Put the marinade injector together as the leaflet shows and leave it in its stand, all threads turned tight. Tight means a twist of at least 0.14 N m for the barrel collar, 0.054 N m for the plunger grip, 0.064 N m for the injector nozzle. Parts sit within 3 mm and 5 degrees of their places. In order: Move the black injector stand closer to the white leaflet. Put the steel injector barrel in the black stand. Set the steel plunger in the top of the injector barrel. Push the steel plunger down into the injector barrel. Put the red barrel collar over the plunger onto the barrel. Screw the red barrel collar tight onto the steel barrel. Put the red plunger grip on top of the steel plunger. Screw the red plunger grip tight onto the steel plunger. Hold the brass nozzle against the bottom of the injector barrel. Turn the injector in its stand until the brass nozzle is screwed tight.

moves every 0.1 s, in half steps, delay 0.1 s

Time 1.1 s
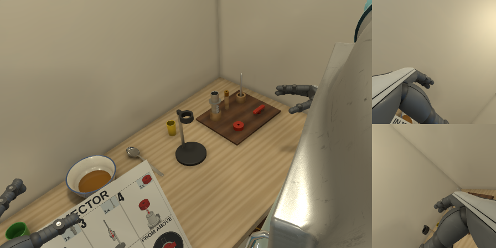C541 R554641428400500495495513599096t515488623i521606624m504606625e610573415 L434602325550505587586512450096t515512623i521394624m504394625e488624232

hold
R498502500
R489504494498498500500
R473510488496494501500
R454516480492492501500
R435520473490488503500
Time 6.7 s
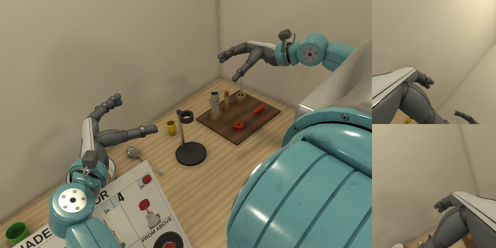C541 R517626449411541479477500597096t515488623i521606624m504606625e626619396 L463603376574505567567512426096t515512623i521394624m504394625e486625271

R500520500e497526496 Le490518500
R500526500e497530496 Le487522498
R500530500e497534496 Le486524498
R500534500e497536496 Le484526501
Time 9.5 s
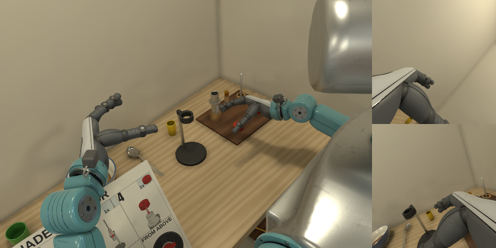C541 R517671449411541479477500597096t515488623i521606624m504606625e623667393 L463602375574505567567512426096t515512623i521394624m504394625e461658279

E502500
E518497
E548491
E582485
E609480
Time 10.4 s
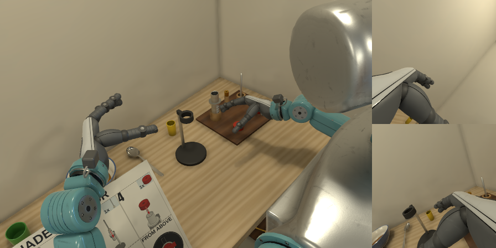C541 R517672449411541479477500597096t515488623i521606624m504606625e623667393 L463602376574505567567512426096t515512623i521394624m504394625e461658279

hold
hold
hold
hold
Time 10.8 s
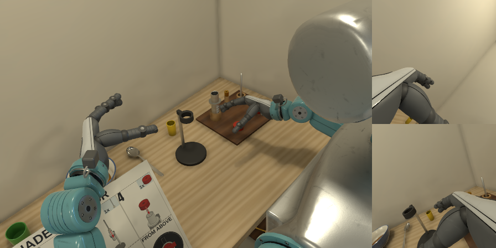C541 R517672449411541479477500597096t515488623i521606624m504606625e623667393 L463602376574505567567512426096t515512623i521394624m504394625e461658279

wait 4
Ri501500500m501500500
Ri502500500m502500500
hold
Ri502500500
hold
hold
hold
Re506496506
Re524478526
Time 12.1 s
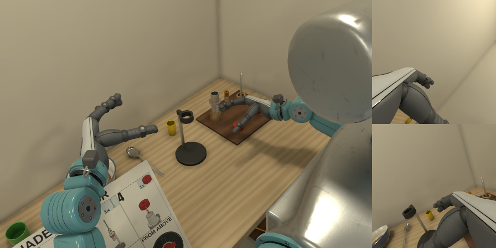C541 R517672449411541479477500597096t515488623i524605624m506606625e623667393 L463602376574505567567512426096t515512623i521394624m504394625e461658279

Re537462546
Re538454552
Re531456549
Re525456546
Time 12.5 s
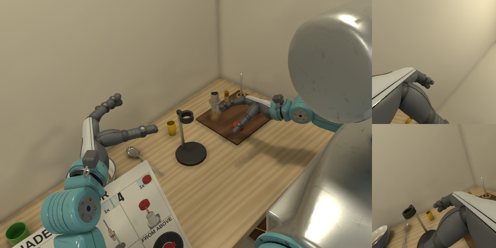C541 R517672449411541479477500597096t515488623i524605624m506606625e630659403 L463602376574505567567512426096t515512623i521394624m504394625e461658279

Re521458541
Re516458538
Re511460535
Re509462534
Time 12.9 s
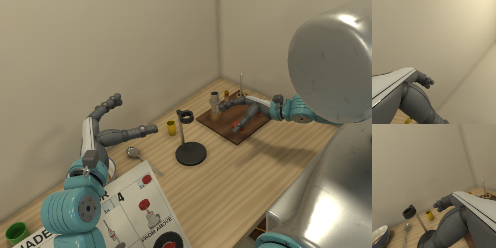C541 R517672449411541479477500597096t515488623i524605624m506606625e634650411 L463602376574505567567512426096t515512623i521394624m504394625e461658279

R498500499t500502501i500495501m500498500e505470529
R488496497499512497500t500507501i500489501m500492500e489504507
R473490495501526494500t500512501i500486501m500488500e464542482
R456490491502540489500t500513501i500488500m500488500e429576463
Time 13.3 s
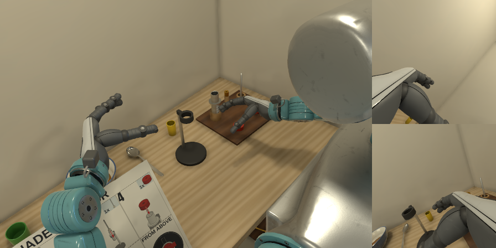C541 R515671449410543487486500599089t515493624i524595626m506599625e631651413 L463602376574505567567512426096t515512623i521394624m504394625e461658279

R446494492501550487500t500510501i500489500m500488500e396588455
R441502496500554486500t500505499i500489500m500488500
R441510501497554486500t500503498i500489500m501488500
R446522504497552486500t500507499i500490500m501488500
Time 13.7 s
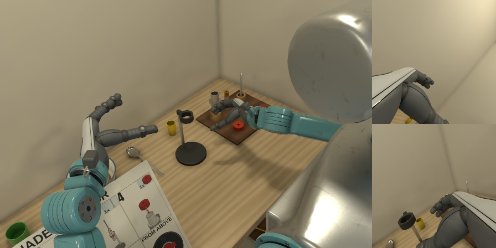C541 R503671450416551520523500597064t515504625i524581626m506584625e606667403 L463602376574505567567512426096t515512623i521394624m504394625e461658279

R454528507497550486500t500510500i500495500m500493500e372524456
R464526506496542488500t500511500i500496500m500495500e400504478
R475522506495532492500t500501500m500499500e432492500
R488514504498518496500t500508499i499494499m500494499e465492507
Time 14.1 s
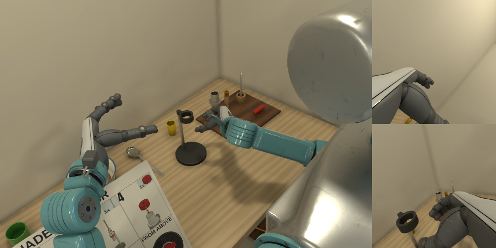C541 R495677452430558542551500586047t515514625i524575626m507577625e585669397 L463602376574505567567512426096t515512623i521394624m504394625e461658279

Rt500502500i500500499m500498500
Rt500505500i500501500
Rt500506500i500499500m500498500 L500500500
R499502502t500501500i500500501m500499500
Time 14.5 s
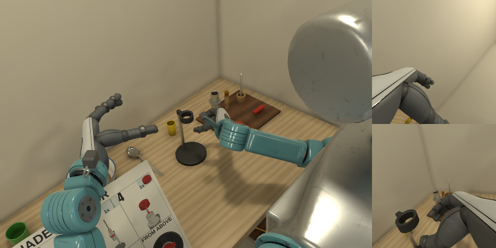C541 R495677452432559543554500584040t515518624i524573625m507574625e583669398 L463602376574505567567512426096t515512623i521394624m504394625e461658279

R485512512t500501500
R468526520t500506499i500497499m500496499e477486514
R458536526t500502500i500498500m500499500e468478525
R456540529i501500500e461478521
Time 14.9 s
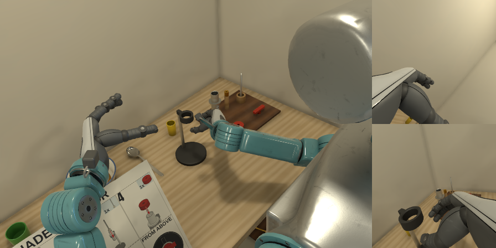C541 R490682455432559544554500584033t515523624i523571625m506571625e579666400 L463602376574505567567512426096t515512623i521394624m504394625e461658279

R453540530i500502500e454482509
R453540530i500501500m500501500
R455538526
R459534524
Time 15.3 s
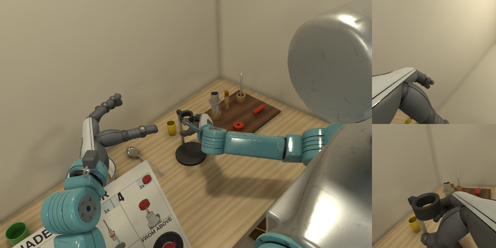C541 R480691462432559543554500584036t515522624i524572625m507572625e569662401 L463602376574505567567512426096t515512623i521394624m504394625e461658279

R466530521
R472524518
R484514511
hold
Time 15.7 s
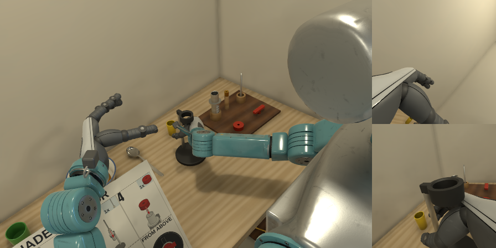C541 R474696466432559543553500585036t515522624i524572625m507572625e561658401 L463602376574505567567512426096t515512623i521394624m504394625e461658279

hold
hold
Rt500502500i500498500m500498500
Rt500505500i500495500m500496500
Ri500495500m500496500
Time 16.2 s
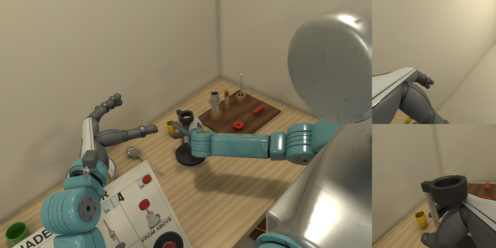C541 R474696466432559543553500585032t515523624i524570625m506570625e561658401 L463602376574505567567512426096t515512623i521394624m504394625e461658279

Rt500504500i500495500m500496500
Rt500504500i500495500m500496500
Rt500504500i500495500m500496500
Rt500504500i500495500m500496500
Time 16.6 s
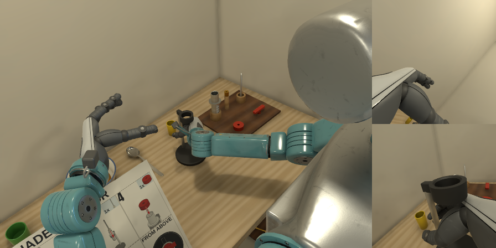C541 R474696466432559543553500585021t516529624i524564625m506565625e561658401 L463602376574505567567512426096t515512623i521394624m504394625e461658279

Rt500504500i500495500m500496500
Rt500504500i500495500m500496500
Rt499504500i500494500m500496500
Rt499504500i500494500m500495500
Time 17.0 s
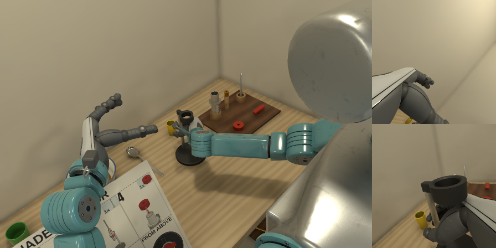C541 R474696466432559543553500585011t516533624i524558626m506561625e561658401 L463602376574505567567512426096t515512623i521394624m504394625e461658279

Rt500504500i500494500m500495500
Rt500504500i500494500m500495500
Rt500504500m500495500
Rt500504500m500495500
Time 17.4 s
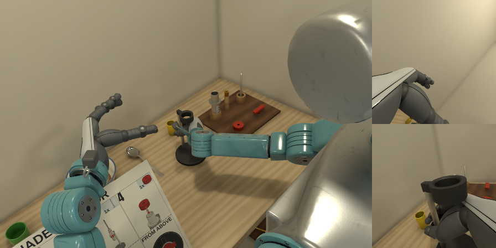C541 R474696466432559543553500585000t515538624i524552626m506555625e561658401 L463602376574505567567512426096t515512623i521394624m504394625e461658279

Rt500505500m500496500
Rt500501500i499497499m500499500
Rt501508497i498493498m499497498
Rt502516493i497489496m499494496
Rt501510495i498493497m500496497
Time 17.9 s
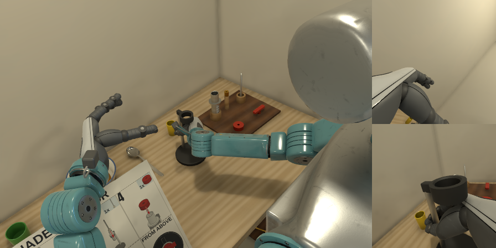C541 R474696466432559543553500585000t515542624i524549625m506550624e561658401 L463602376574505567567512426096t515512623i521394624m504394625e461658279

R496490500t501510496i498493497m500497498
R491482504t502511496i498493497
R485478509m499497498
R480482513t502513495i498494497m499496498
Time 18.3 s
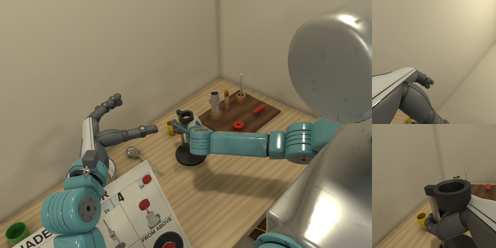C541 R472693467432559543554500584000t515543623i524548625m506550624e559657402 L463602376574505567567512426096t515512623i521394624m504394625e461658279

R476478516t502515494i497493497m500494497
R475474513t502517493i497492496m500493497
R484462507t503519491i496490495m500492496
R490448496498498499500t503521490
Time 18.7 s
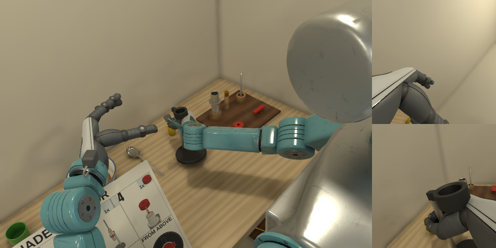C541 R468689469431558544553500585000t515544623i524549625m507550624e555653402 L463603376574505567567512426096t515512623i521394624m504394625e461658279

R494440475501494503500t503520490i496489495m499492495e520508510
R493440451502488504500t502514494i498491496m498494497
R488450432502486504500t501506497i500495498m498499499
R486456421502486504500t501497500i501499500m499503501
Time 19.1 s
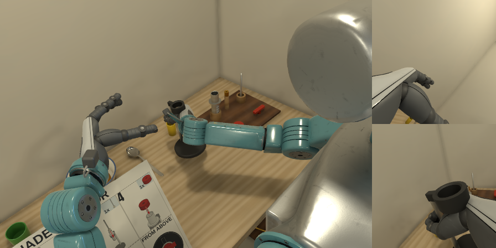C541 R466678461425553540547500588000t515544623i524550625m506550624e560657402 L463602376574505567567512426096t515512623i521394624m504394625e461658279

R484466415501486506500t501497500
R484472415501486506500m500502501
R484478415501486506500i500499500
R484482415501488506500e504514479
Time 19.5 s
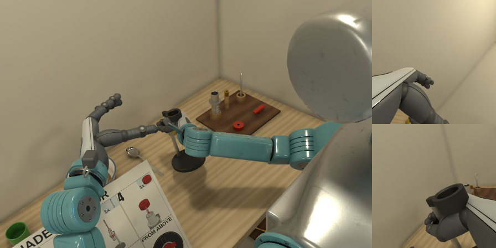C541 R462672443419547534538499592000t515541623i524550626m506552625e563662397 L463602376574505567567512426096t515512623i521394624m504394625e461658279

R484490412501486506500t501503499i499498499m500498499
R484496412501486506500t502513495i498493497m500494497
R484506412500486504500t504522491i496489495m499490495
R485516418500486504500t503515494i498493497m500493497
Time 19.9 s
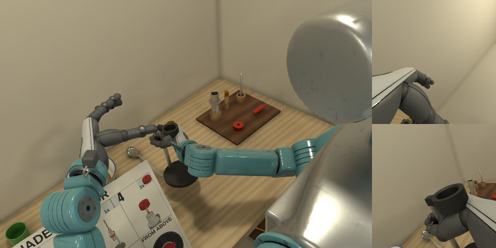C541 R458671424413541527529500596000t515544622i524549625m505550624e564665391 L463602376574505567567512426096t515512623i521394624m504394625e461658279

R490530437500488504500t502505498i499497498m500498499e506510478
R494542456501490503500t501496501i500501500m501502501e507506488
R496540476500494500500i500501500m500502501
R499530490498496499500
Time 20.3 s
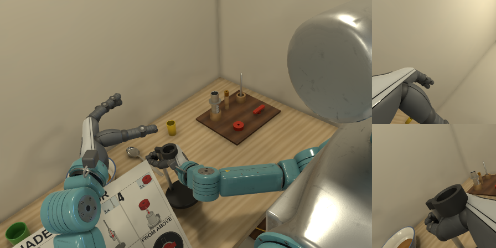C541 R456679414409536521522499597000t515543622i524551625m506551624e565667387 L463602376574505567567512426096t515512623i521394624m504394625e461658279

R499520497i500499500
R503520499e499498509
R507518497e503498511
R513516498
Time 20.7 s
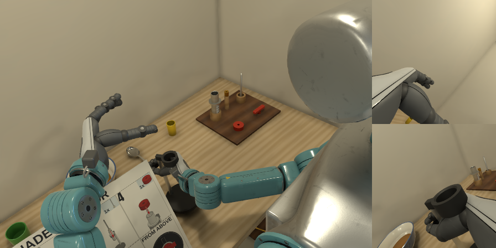C541 R456684413409535520521499598000t515542622i525551626m506552625e566667388 L463603376574505567567512426096t515512623i521394624m504394625e461658279

R518512497m501499500
R522510495
R525510494t501500500i499498499
R525512494
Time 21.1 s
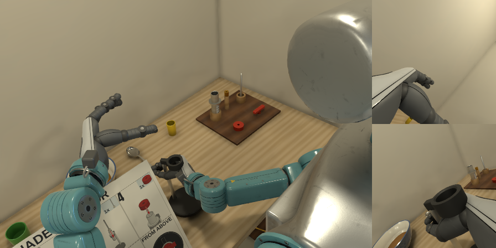C541 R460686412409535520521500598000t515542622i525550626m507551625e569668387 L463602376574505567567512426096t515512623i521394624m504394625e461658279

R524514496t501501500
R522514495i499497499
R515508498
R509506501
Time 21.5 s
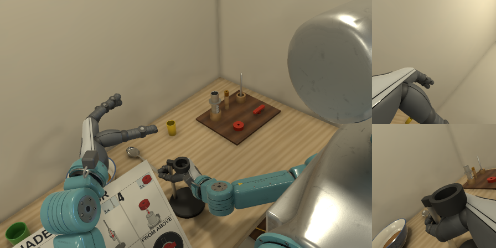C541 R465689411409536520522500598000t516541623i524549625m507551625e573670387 L463602376574505567567512426096t515512623i521394624m504394625e461658279

Rt501502500
hold
Ri499497500
Rt501497500i501503501m500505500
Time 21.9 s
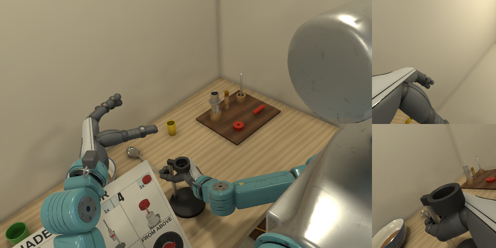C541 R465689411409537520522500598000t516541623i524549625m507551625e574670387 L463602376574505567567512426096t515512623i521394624m504394625e461658279

Rt500487501i502513502m500510500
Rt500480501i500523501m500520501
Rt500482501m500516501
Ri499516498m500513500
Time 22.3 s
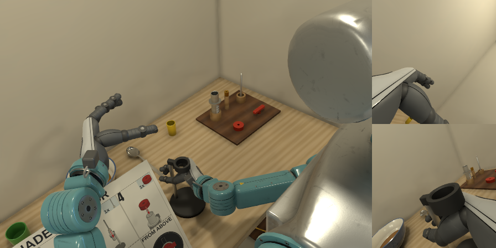C541 R465689411409537520522500598028t516524624i524566627m507568626e574670387 L463602376574505567567512426096t515512623i521394624m504394625e461658279

Rt499495500
hold
hold
hold
hold
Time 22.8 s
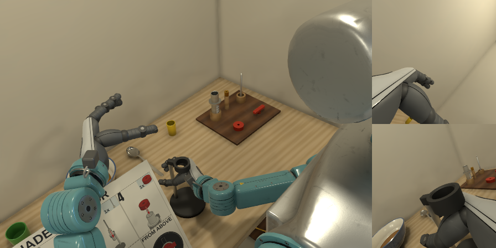C541 R465689411409537520522500598040t515519624i524574626m507574625e574670387 L463602376574505567567512426096t515512623i523395624m505394625e461658279

hold
hold
Li501500500
Li502500500m501500500
Lm502500500
hold
hold
Li501500500
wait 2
Le490490486
Le473470460
Le459450441
